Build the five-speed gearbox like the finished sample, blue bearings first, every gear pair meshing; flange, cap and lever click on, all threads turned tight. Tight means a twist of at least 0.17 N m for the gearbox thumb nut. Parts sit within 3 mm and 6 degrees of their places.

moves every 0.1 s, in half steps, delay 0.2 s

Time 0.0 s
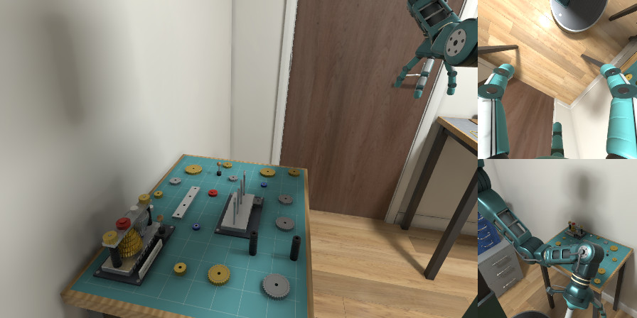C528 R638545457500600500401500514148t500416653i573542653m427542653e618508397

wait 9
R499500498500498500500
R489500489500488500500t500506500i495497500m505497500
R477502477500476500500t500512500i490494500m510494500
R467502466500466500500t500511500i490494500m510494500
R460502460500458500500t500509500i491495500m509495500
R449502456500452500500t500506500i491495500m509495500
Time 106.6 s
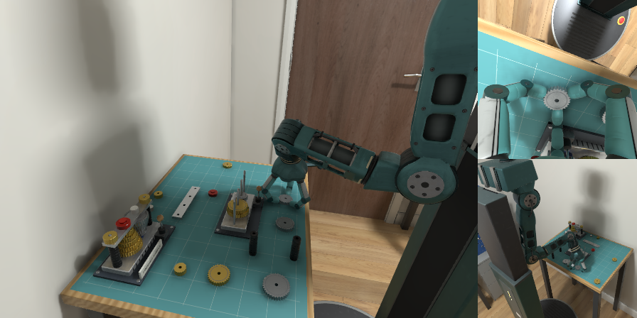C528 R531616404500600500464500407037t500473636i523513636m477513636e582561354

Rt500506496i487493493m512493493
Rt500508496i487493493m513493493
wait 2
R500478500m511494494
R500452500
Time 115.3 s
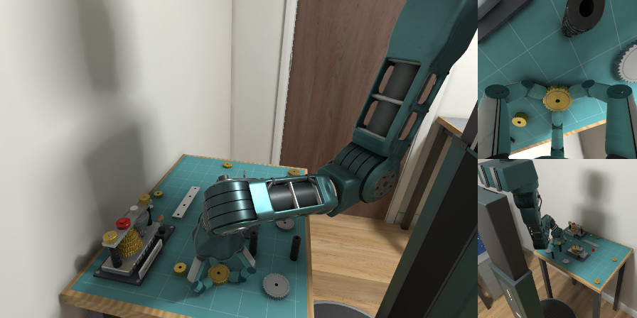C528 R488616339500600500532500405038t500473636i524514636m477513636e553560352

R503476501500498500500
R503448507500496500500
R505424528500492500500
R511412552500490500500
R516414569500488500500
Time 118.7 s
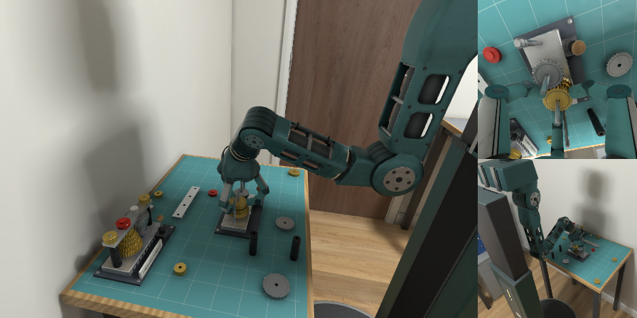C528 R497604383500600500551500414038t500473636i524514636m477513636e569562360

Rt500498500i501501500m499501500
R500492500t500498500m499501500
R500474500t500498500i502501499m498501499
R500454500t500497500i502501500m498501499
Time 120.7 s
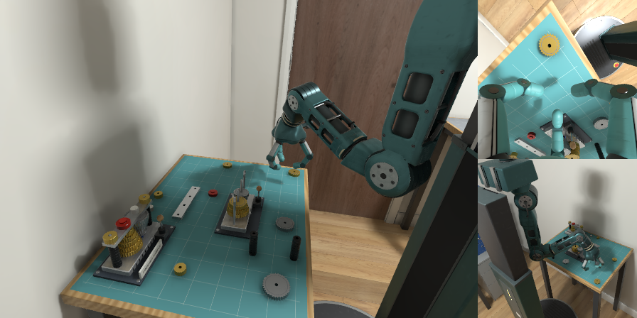C528 R534601429500600499517499401048t500468636i527516636m472516637e572562359

R537536548502512499500
R519536525502508499500
R507524506
R500508500
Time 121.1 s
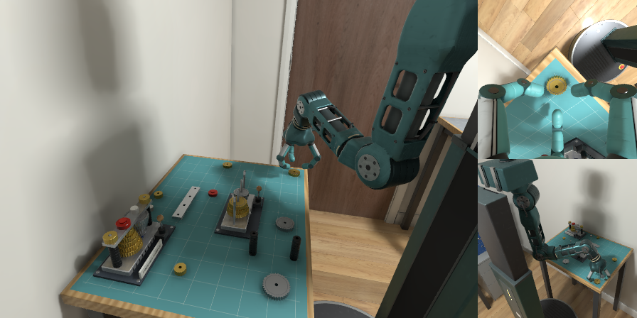C528 R544609442500600499507499400048t500468636i527516636m472516637e569562364

R499502498
hold
R500502500
R500510500
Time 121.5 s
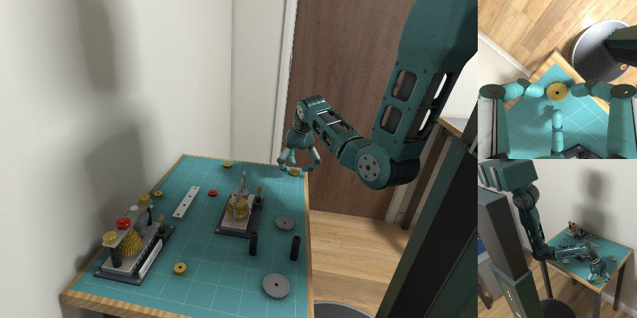C528 R544611442500600500506500400048t500468636i527516636m472516637e569562364

R500520500
R500522500
R500518500
R500512500
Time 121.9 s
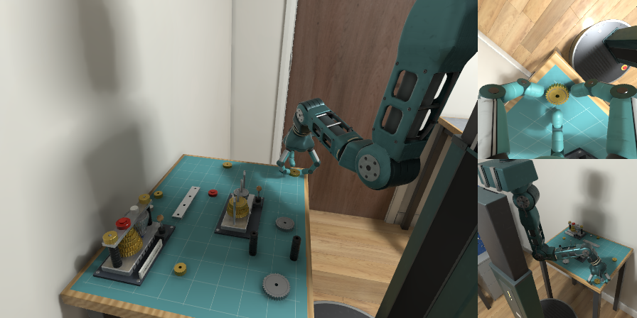C528 R544613442500600500506500400048t500468636i527516636m472516637e569562363

R500508500
hold
hold
Rt500502500i498499500m502499500
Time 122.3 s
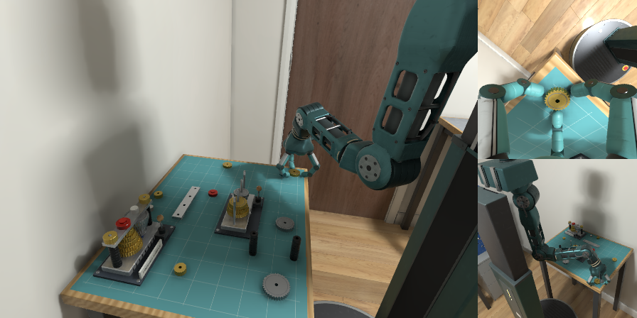C528 R544616442500600500506500400048t500468636i527516636m472516636e569562363

Rt500504500i496498500m504498500
hold
Rt500505500i496498500m504498500
Rt500505500i496498500m504498500
Ri496498500m504498500
Rt500500501i496498500m502499500
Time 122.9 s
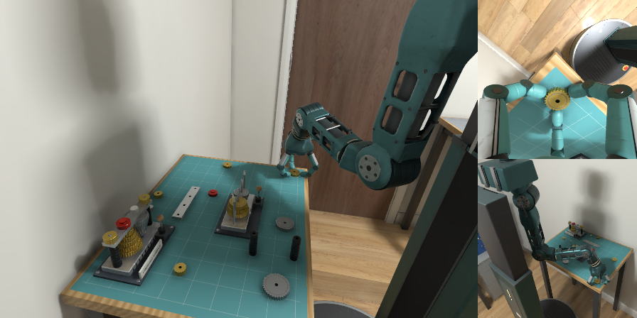C528 R544616442500600500506500400039t500473636i524514636m476514636e569562363

Rt500501499i496498498m504498498
Rt500504497i492495495m509495495
Rt500508495i488493492m512493492
hold
Ri489494493
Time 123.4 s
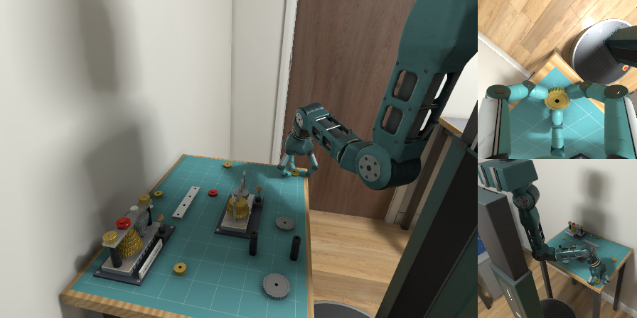C528 R544616442500600500506500400034t500475636i521512636m478513636e569562363

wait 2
R492480492500498500500
R483460479500496500500
R464452454500494500500
R446452431500492500500
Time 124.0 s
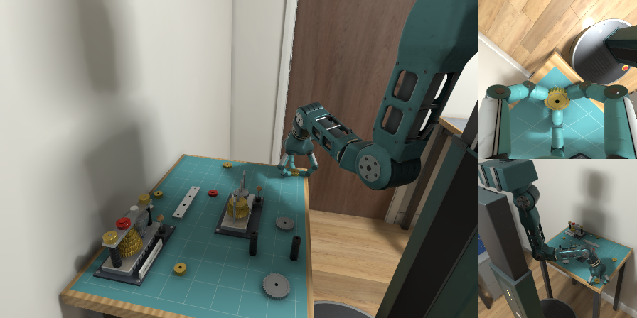C528 R544615442500600500507500400032t500476635i521512636m479512636e569562363

R436454418500492500500
R435456416500492500500
R436456418500492500500
R434456419498492501500
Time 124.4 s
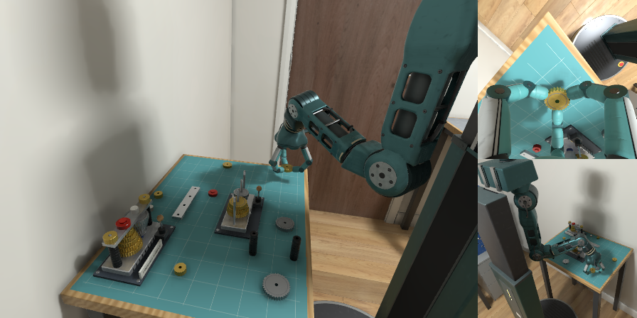C528 R534604429500600501512501401032t500476635i521512636m479512636e572562358

R434456419498492501500
R434456419498492501500
R433462415497492499500
R432470413497490499500
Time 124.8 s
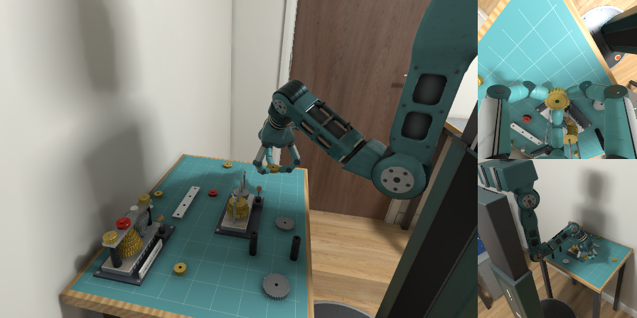C528 R520595412500600501518501402032t500476635i521512636m479512636e573562358

R430484414498490501500
R431498416498492501500
R447508433498494501500
R461512453498496501500
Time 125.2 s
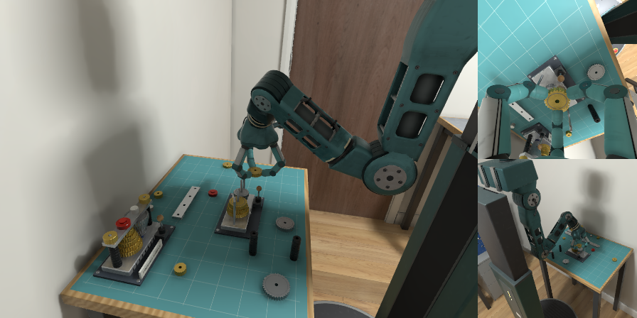C528 R506589393500600501524501403032t500476635i521512636m479512636e567562361

R480508478
R495502493
hold
hold
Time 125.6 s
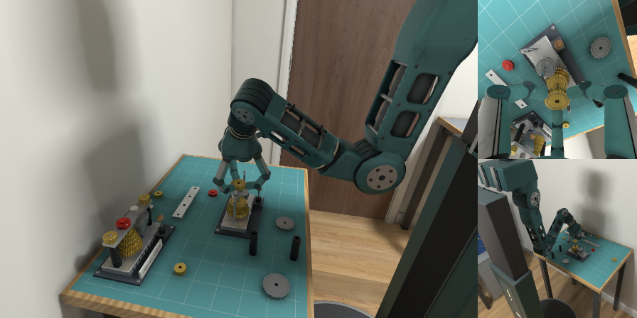C528 R497591383500600501527501404032t500476635i521512636m479512636e561561361

R500504500
R500508500
R501510502
R501510502i490493493m510493494
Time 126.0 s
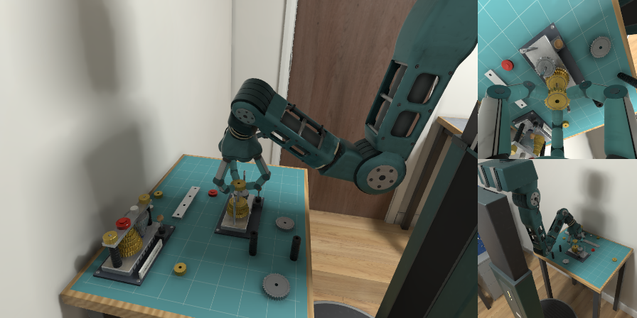C528 R497591383500600500527500404032t500476635i521512636m479512636e562561361

R500510500
R500512500
R500522500
R500532500i490493494m510493494
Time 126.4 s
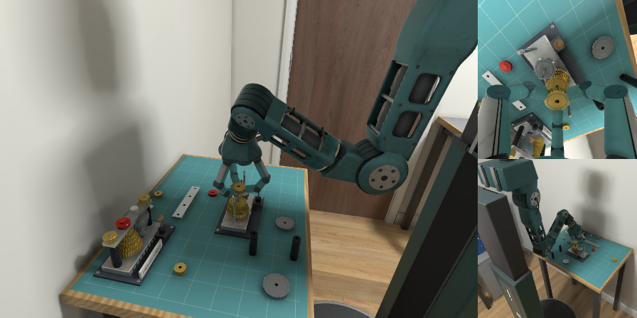C528 R497593383500600500527500404032t500476635i521512635m479512636e562562361

R500534500i490493494m510493494
R500528500i490493494m510493494
R500518500i490493494m510493494
Ri490493494m510493494
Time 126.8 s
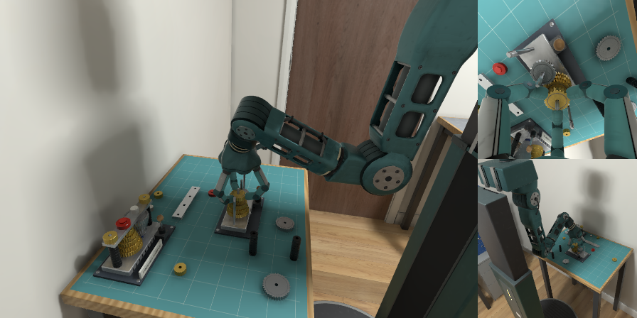C528 R497599383500600500527500404032t500476635i521512636m479512636e565562361

Ri490493494m510493494
Ri490493494m510493494
Rt500505497i492494495m508494495
R500496500t500502499i497498499m503498499
R500494500t500499500i501500500m499500500
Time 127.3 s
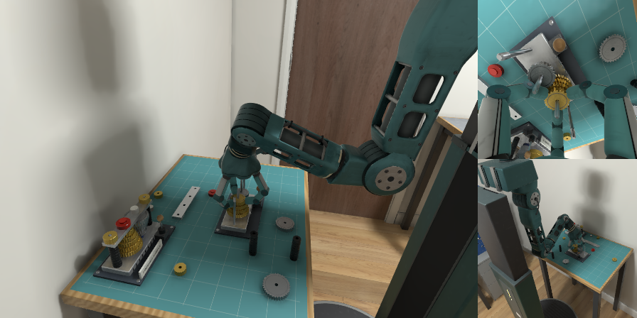C528 R497602383500600500527500404032t500476635i521512636m479512636e565562361

R500492500t500499500
R500490500t500498500i501501500m499501500
R500476500t500497500i502501500m498501500
R500456500t500494501i505503500m495503500
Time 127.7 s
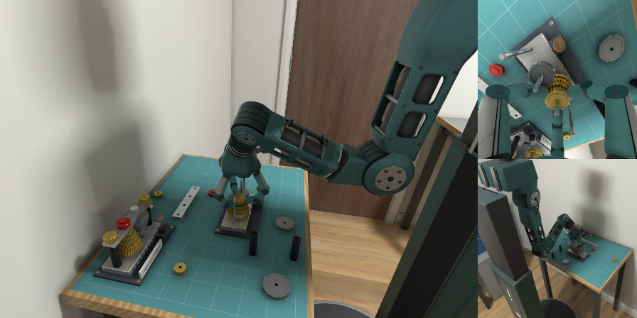C528 R497601383500600500527500404036t500474636i522513636m477513636e565562361

R500432500t500491506i508505505m492505505
R506418500500504500500
R533436495499510498500
R561470490499514498500i502501502
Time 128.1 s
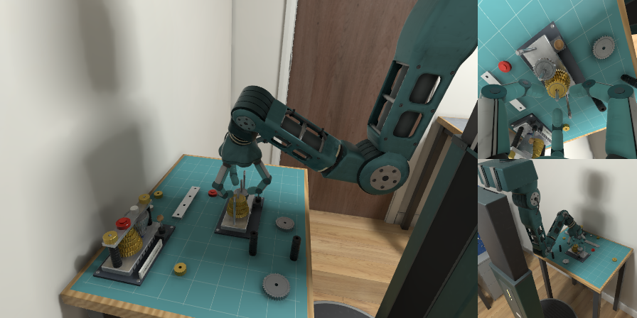C528 R497592383499600500527501404046t500468638i527515637m473516637e562562361

R577512488499522498500
R579544487500528500500
R572564490500530500500t500499500
R565574490499532498500
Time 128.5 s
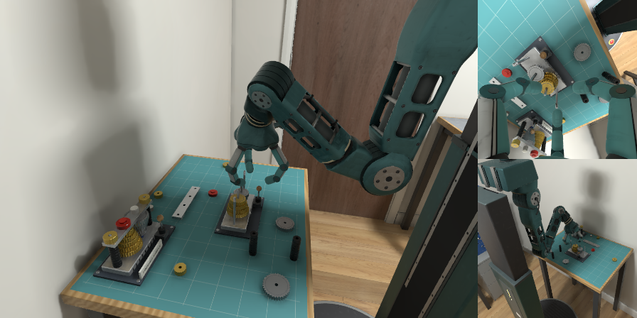C528 R508584381500600500517500401055t500464642i531518642m469518641e567562361

R559578491499532498500
R553576491500532500500
R534562494500524500500
R516546498500516500500
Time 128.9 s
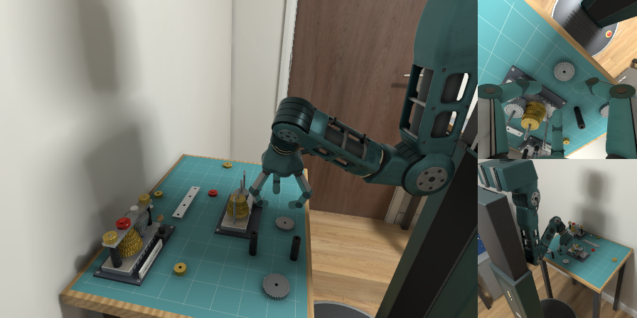C528 R522599379500600500494500400056t500464642i531518642m469518641e584561360

R504526498
hold
hold
hold
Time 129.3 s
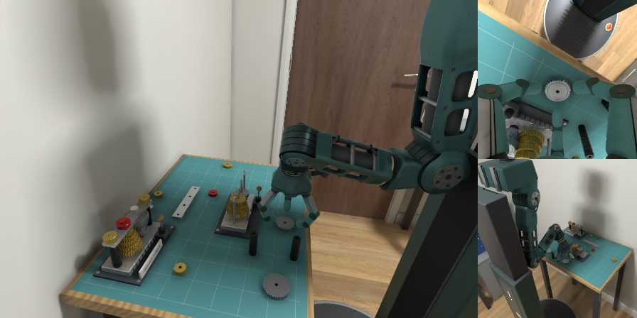C528 R527610378500600500480500402056t500464642i531518642m469518641e589560360

R500510500
R500520500
R500522500
R500518500
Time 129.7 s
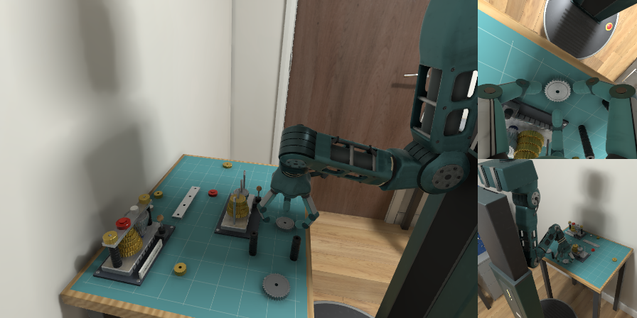C528 R527610378500600500481500402056t500464642i531518642m469518641e589560360

R500514500
R500510500
R500506500
hold
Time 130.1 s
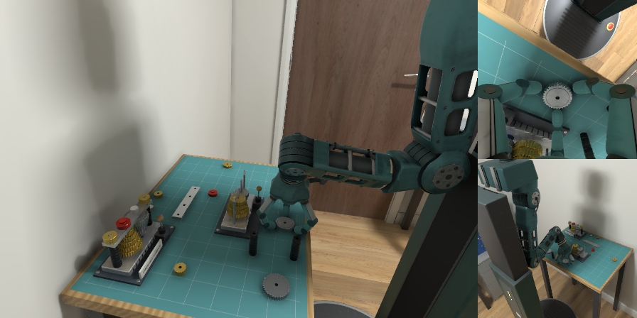C528 R527614378500600500481500402056t500464642i531518642m469518641e589560360

hold
R500508500t500505495i496497495m505497495
R500512500
R500512500t500505496i496497496
Ri496498499m503498499
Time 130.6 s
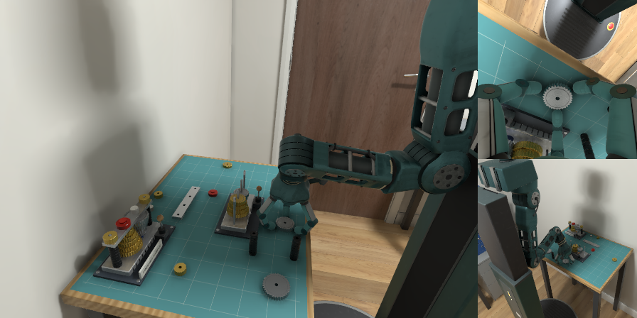C528 R527615378500600500481500402055t500464640i531518640m470518640e589560360

R499506498i496497500m504497500
Rt500501500
Rt500502500i501500500m499500500
Rt500503500
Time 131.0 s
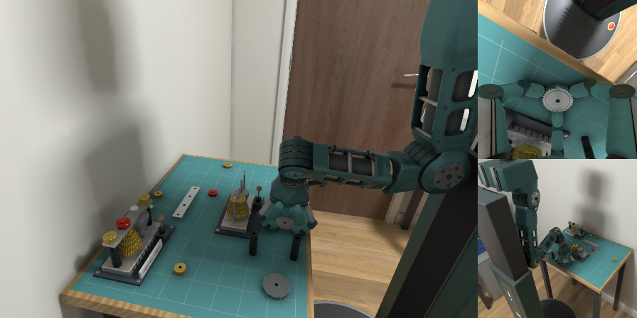C528 R527616378500600500481500402045t500469636i526515636m474515636e589560360

Rt500500501i498499499m503499499
Rt500504498i491495496m509495496
Rt500508496i485491492m515491492
Rt500510495i484491491m516491491
R500498500i485492492
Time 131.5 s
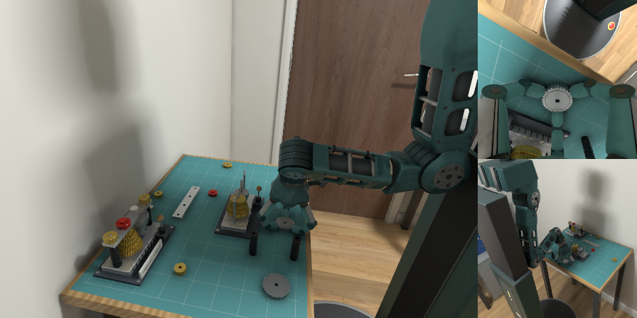C528 R527616378500600500481500402042t500470636i525515635m475514636e589560360

R498476501499498498500m514492492
R493448505500492500500
R474424515500486500500
R454414525500482500500
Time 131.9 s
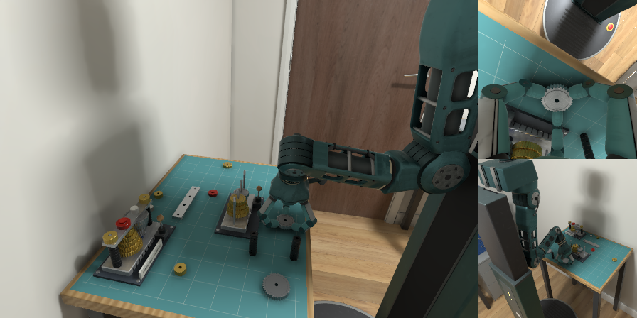C528 R527613378500600500482500402040t500471635i524514635m477513635e589560360

R436418533500480500500
R425426539500478500500
R419436544500478500500
R421450543500480500500
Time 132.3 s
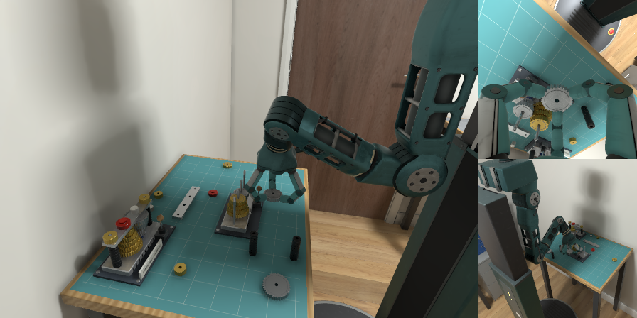C528 R516596384500600500496500400040t500471635i524514635m477513635e579561360

R435480536500484500500
R453506523500488500500
R477512512
R493504503
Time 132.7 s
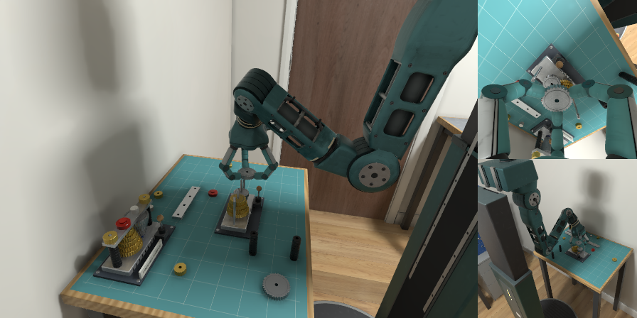C528 R502588391500600499508499400040t500471635i524514635m477513635e560561362

hold
hold
R502500499
R501502497
R501508497
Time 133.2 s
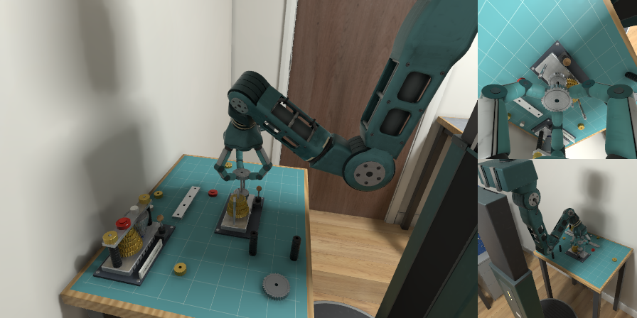C528 R499589393500600500511499401040t500471635i524514635m477513635e558561363

R502514499
R500516500
R500512500
R500510500
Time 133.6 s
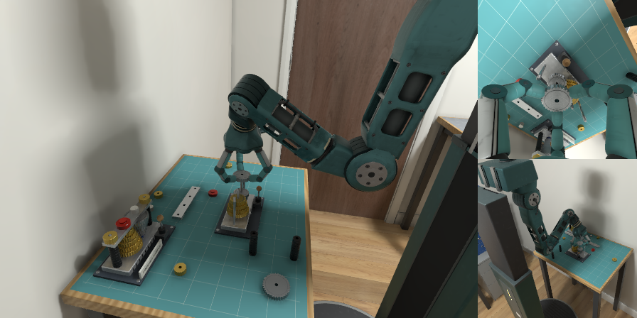C528 R499591393500600500511500401040t500471635i524514635m477513635e559561363

R500512500
R500522500
R500530500
R500534500
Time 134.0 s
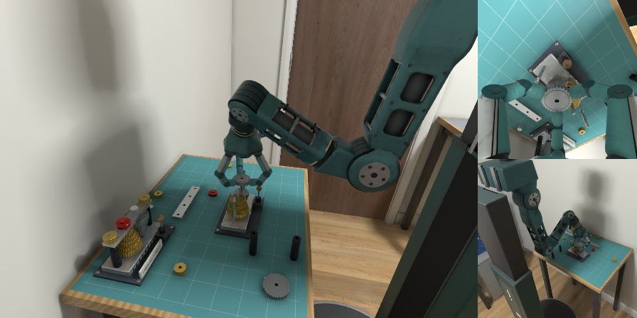C528 R499594393500600500511500401040t500471635i524514635m477513635e560561363

R500530500
R500518500
hold
hold
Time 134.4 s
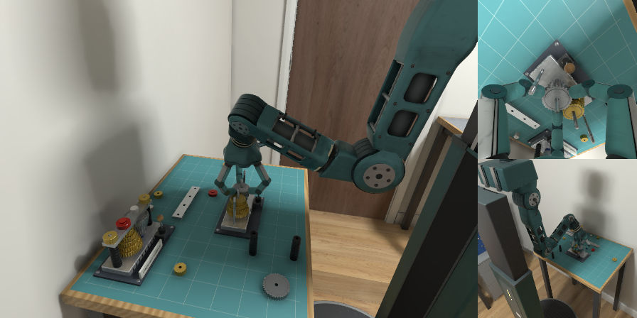C528 R499601393500600500511500401040t500471636i524514635m477513635e562562362

hold
R500502500t500505498i492495497m507496497
R500500500t500500501i499500500m501500500
R500498500t500499500i501500500m499500500
R500494500t500498500i502501500m499501500
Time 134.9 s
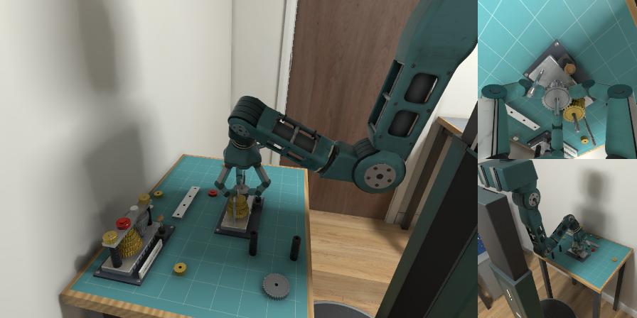C528 R499601393500600500510500401040t500470636i524514635m477513635e562562362

R500476500t500498499i502501500m498501499
R501454502t500498501i502501502m498501500
R501430502i502501502m497502502
R498418512m497502502
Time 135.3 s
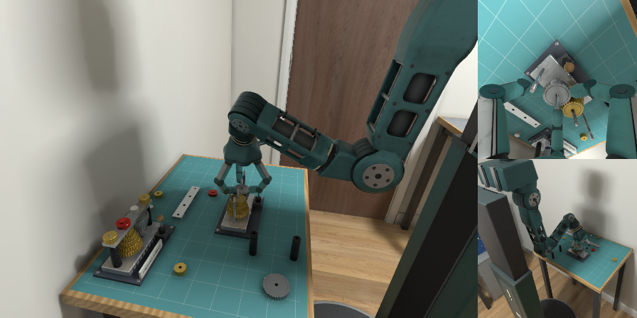C528 R499597393500600500511500401045t500468636i526515635m475514635e562562362

R490442543500498500500i501501501
R484480576
R481504596
R481514601500498500500
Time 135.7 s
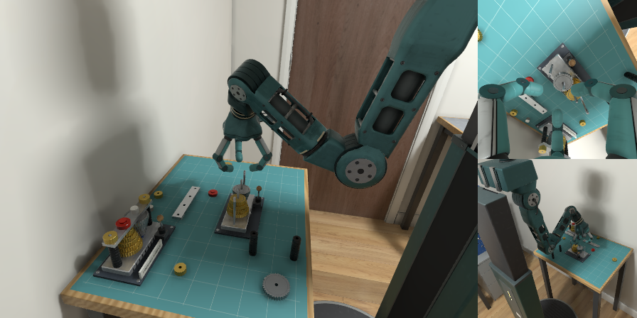C528 R498584399500600500511500401049t500467637i528516638m472516637e555560364

R481522596m499500501
R482528594503498501500
R483536591
R483544589503498501500
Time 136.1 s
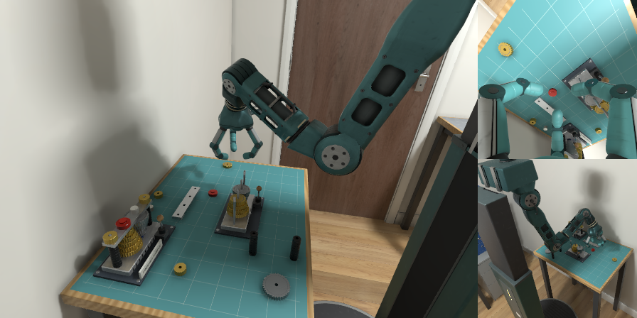C528 R494588420500600499512499401050t500467638i528516638m471516638e548558372

R481550586
R482554583
R481556581501498502500
R484554576
